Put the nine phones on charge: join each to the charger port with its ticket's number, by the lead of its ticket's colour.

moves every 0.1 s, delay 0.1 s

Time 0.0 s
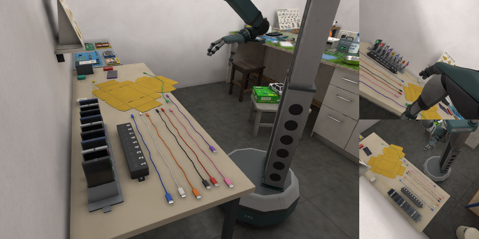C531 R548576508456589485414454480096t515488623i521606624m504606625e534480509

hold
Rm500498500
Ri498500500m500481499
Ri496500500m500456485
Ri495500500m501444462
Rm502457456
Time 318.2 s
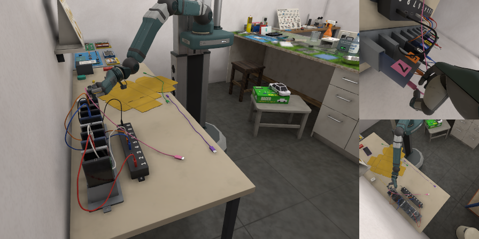C531 R406595453406521472529504404007t517531607i518563608m506544573e485522548

R525490516500499498500
R537489516498499493500m500500501
R546494513497499486500
R549501505497500479500
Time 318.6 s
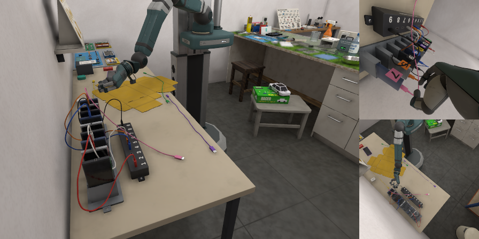C531 R421592459409530470531498405006t517532607i518563608m506544574e491507550

R549508497496501474500
R550511493496502472500
R550511492497503472500
R548511491499504472500
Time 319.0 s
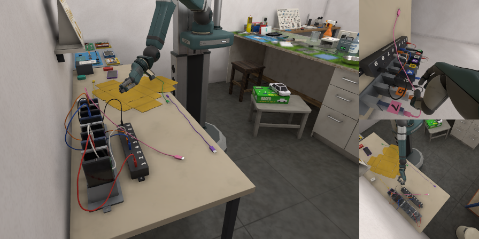C531 R443597457427561470524483405006t517532607i518563608m506544574e498499550

R545512489499506473500
R540513487500507473500
R536513484501509473500
R532512483501511474500
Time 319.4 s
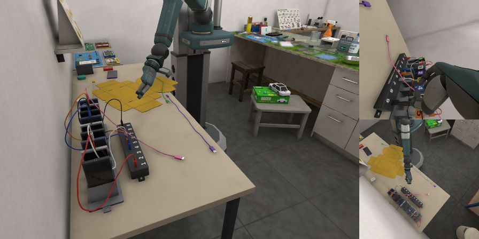C531 R461604453454586477505477403006t517532607i518563608m506544574e504498547

R528513482501512475500
R523513480502513476500
R520514478503514477500
R517514478504516477500
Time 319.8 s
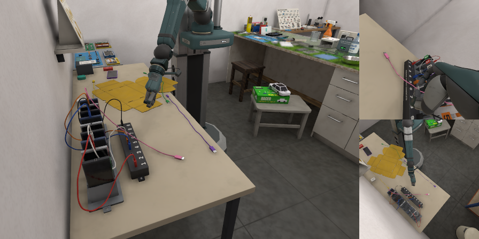C531 R472610445484598487479484404006t517532607i518563608m506544574e507505543

R516514478504517478500
R514513479504517481500
R512512481504516483500
R510510485503513487500
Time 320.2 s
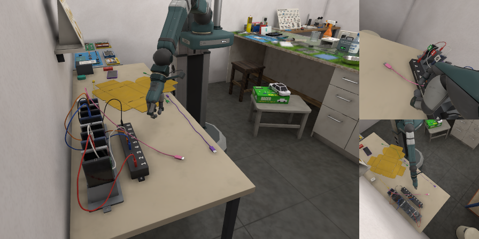C531 R479615437509599494455499411006t517532607i518563608m506544574e508514539

R507507489502509491500
R504504494501505495500
hold
hold
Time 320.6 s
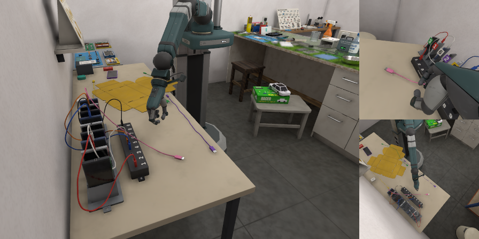C531 R482618433520598496445507417006t517532607i518563608m506544574e508523536

hold
hold
hold
R499500501
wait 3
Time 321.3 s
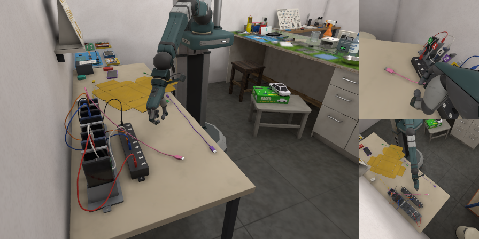C531 R482618434519598496445507417006t517532607i518563608m506544574e508523536

B504500500
B517500500
R500500499500500500500 B532500500
R501502497 B544500500
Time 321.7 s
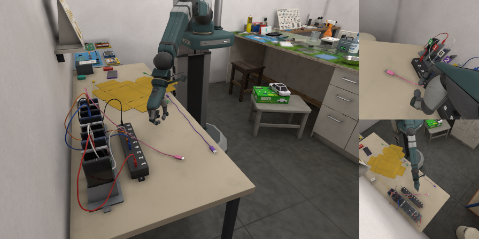C531 R483617430520598495445507417006t517532607i518563608m506544574e509523534

B547500500
B543500500
B530500500
B513500500
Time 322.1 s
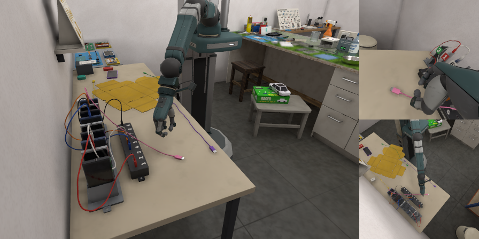C531 R491618412519598496445507417006t517532607i518563608m506544574e517523516

hold
hold
R503511500500498501500 B501500500
R505525498501497502500
